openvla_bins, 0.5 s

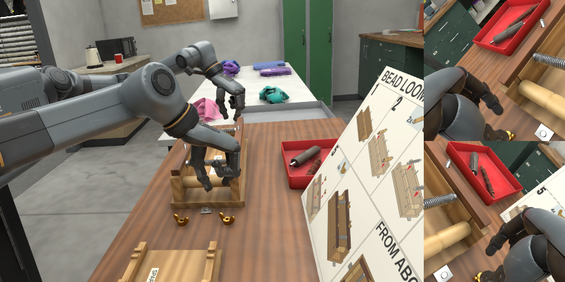R 11 79 627, 7 94 33, 96 -15 24, 10, tips 17 28 123, 25 65 125, 6 44 75, -13 40 67. L 63 -83 1053, 7 93 35, -88 -11 46, 10, tips 17 -28 124, 25 -65 125, 6 -44 75, -13 -40 67. Camera 370, -10 -93 -34

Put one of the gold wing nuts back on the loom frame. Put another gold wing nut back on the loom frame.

147 151 115 126 110 116 30 128 128 128 128 129 128 128 128 128 128 128 128 150 140 149 128 148 130 29 128 128 128 128 128 128 128 128 128 128 128 128
